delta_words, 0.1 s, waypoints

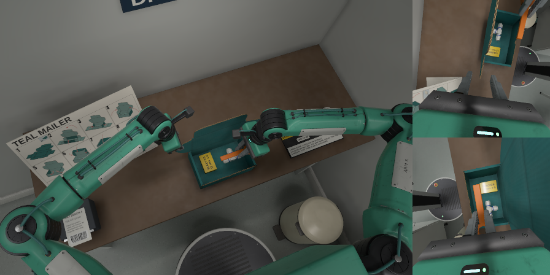R 193 973 310, -30 95 -11, -36 0 93, 15. L -25 928 328, 28 95 11, 36 0 -93, 43. Base. Camera 1163, 7 94 34, 100 -8 0

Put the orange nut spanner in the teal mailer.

R left 10 down 33 near 11 tipaway 0 close 5 L right 0 ccw 1 B500500500
